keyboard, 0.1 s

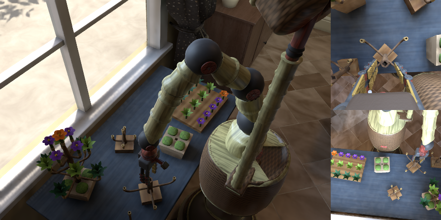R -39 1206 662, 0 100 0, 53 0 85, 56. Base. Camera 1390, 2 75 66, 100 -3 0

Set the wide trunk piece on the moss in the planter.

> f13 s1
